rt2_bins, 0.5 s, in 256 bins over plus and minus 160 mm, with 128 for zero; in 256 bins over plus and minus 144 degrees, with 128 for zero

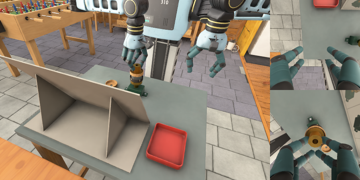R 396 25 141, -1 0 -100, 92 -38 -1, 24, tips 19 -19 131, 19 21 131, -19 8 127, -19 -8 127. L 380 283 189, 0 0 -100, 11 -99 0, 57, tips 19 37 131, 19 -37 131, -19 -37 131, -19 36 131. Base. Camera 900 278 458, -70 -34 -63, -46 89 3

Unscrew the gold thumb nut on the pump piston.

0 142 134 128 129 128 185 234 128 128 128 128 128 128 128 128 128 128 128 128 128 128 128 128 128 128 125 128 128 128 128 128 128 128 128 128 128 128 128 128 128 128
